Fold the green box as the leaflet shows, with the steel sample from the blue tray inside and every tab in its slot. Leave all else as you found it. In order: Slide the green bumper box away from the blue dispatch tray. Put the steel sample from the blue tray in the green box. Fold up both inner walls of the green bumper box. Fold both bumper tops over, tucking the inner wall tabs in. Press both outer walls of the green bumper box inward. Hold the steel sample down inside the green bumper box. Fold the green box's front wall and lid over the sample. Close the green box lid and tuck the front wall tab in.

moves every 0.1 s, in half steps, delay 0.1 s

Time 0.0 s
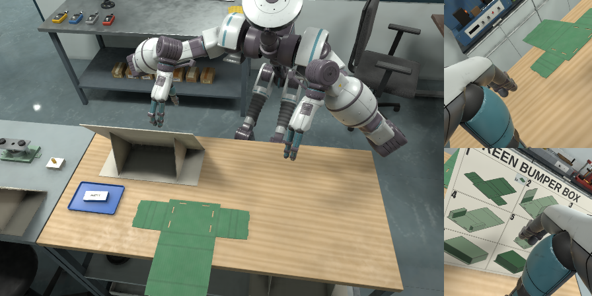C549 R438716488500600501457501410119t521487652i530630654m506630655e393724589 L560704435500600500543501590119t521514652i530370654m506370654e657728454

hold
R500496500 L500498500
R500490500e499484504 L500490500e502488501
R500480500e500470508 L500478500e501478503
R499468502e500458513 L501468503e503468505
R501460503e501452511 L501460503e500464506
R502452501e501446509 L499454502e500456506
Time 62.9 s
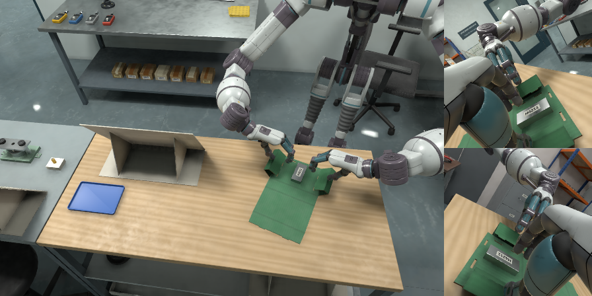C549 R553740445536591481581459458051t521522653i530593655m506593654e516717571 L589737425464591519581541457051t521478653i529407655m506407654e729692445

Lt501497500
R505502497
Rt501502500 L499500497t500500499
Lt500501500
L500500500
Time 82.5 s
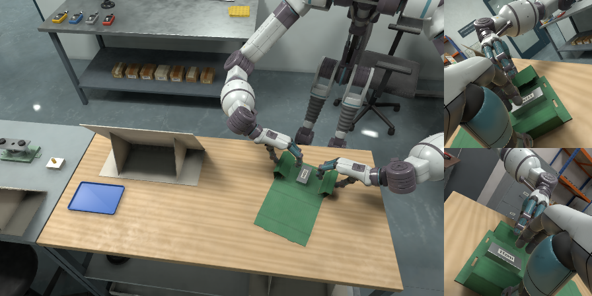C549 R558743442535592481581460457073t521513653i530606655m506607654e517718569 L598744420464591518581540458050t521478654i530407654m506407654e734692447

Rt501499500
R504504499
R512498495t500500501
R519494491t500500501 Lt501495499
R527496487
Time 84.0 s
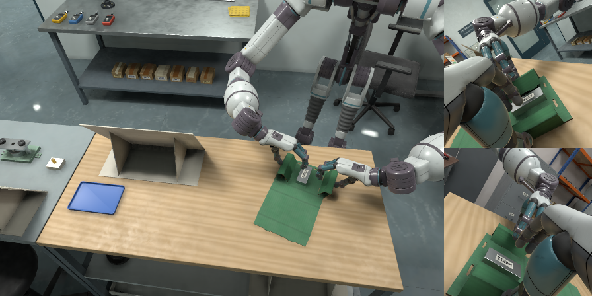C549 R562743440536591481581459457077t521508653i530605655m506606654e519718567 L597744420464591518581541458049t522476653i530407654m506407654e734692447

R447510529495500490500t500499500i500490500m500490500
R444518531495500490500t500501500i500495500m500494500e500508534 Lt500498500
R454510526t501510500i500497500m500499500 Lt500499500
R469494518t500502500i500499500m500499500
R485478508501500503500t500503500i500496500m500496500 Lt500499500
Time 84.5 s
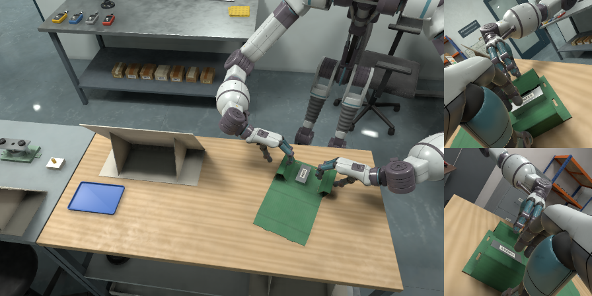C549 R551744446541588477578453458064t522513653i530597655m506598654e517719574 L597744420464591519581541458048t522475653i530407654m506407654e734692447

R497480501505500506500t500503500m500495500
R503486499504500508500t500508500 Lt499500500
R503490499505500506500t500501500m499500500
R500494500t500510499i500493499m500496499 Lt499501500
R500496500t500502500i500499500m500499500
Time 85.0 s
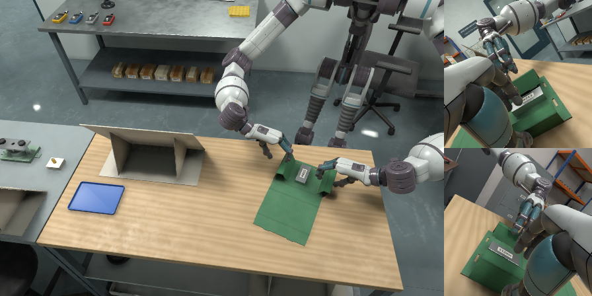C549 R551740446538590480580457457056t521517653i530593655m506593654e515716573 L597744420464591519581541458048t522475653i530407654m506407654e734692447

Rt500505500i500501500m501500500
Lt500501500
Rt500502500m500501500
R502500501503500505500 L501492498499502497500
R511496499509498518500 L501468490495502490500
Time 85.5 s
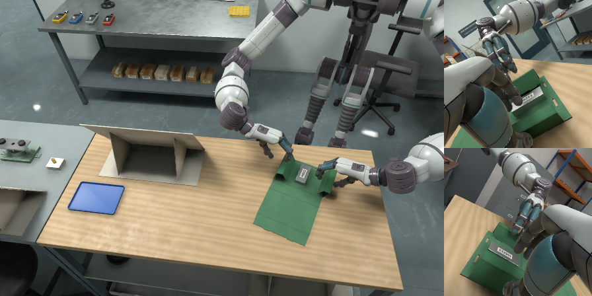C549 R551740446538591480580458457050t522522653i530593654m506593654e514716573 L597744420464591519581541458049t521477653i530407654m506407654e734692447

R520492496514498529500 L494450479491500482500
R531496487518498535500 L474458471491498482500
R537506482520500536500 L455486469493500483500e440472462
R536516480518500535500 L443500468493500483500
R529520482518502535500 L435500461489500482500
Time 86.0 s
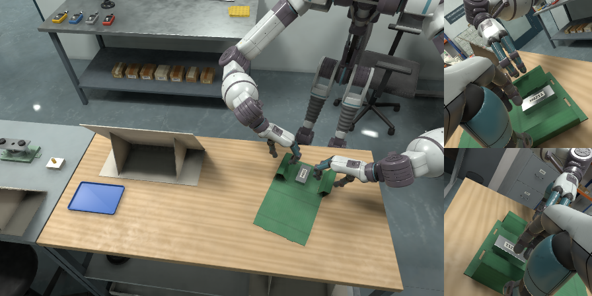C549 R556741444513599494588486454050t522522653i530593654m506593654e511710565 L592737414476596513585527455049t521477653i530407654m506407654e728686440

R518528489517502533500 L422518461485500474500
R513530493514500528500 L418542466482500471500
R503532499507500517500 L443568482483500474500
R498526499502500507500 L474580496488500479500e444504497
L497568503e476510503
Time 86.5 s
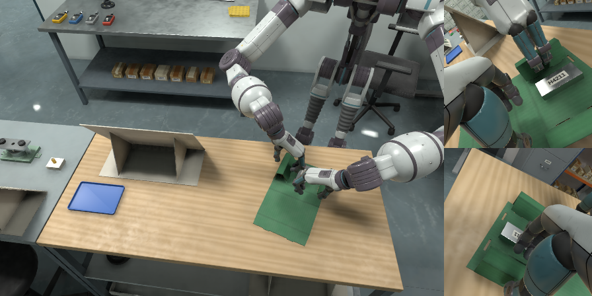C549 R558749443491599505588511453050t522522653i530593654m506593654e512707555 L577749406499600502588502453049t521477653i530407654m506407654e701683433

L501540503
L504520501
hold
R499504497
Li500500501
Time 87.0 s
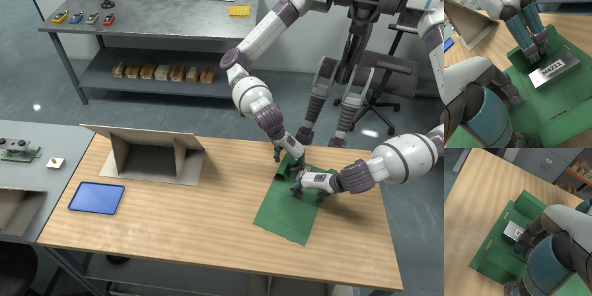C549 R559749443491599505588511454050t522522653i530593654m506593654e512707555 L576752406500600500588500453049t521476653i530407654m506407654e699683434

Lt500501501
hold
hold
R497496495
Lt501501500
Li500499500
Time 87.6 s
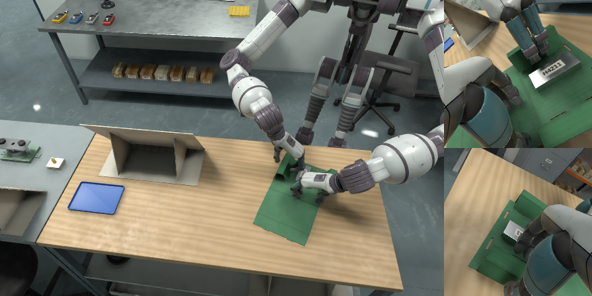C549 R559749443491599505588510454050t522522653i530593654m506593654e512707555 L576752406500600500588500453049t521477653i530408655m506407654e699683433

Lt501501500
Li500498500
Rt500501500 Lt501502501
R496500499t500504500i500496500m500496500
R496502501t500505500
R494504500t500505500i500495500m500496500
R494506500t500504500i500495500m500496500
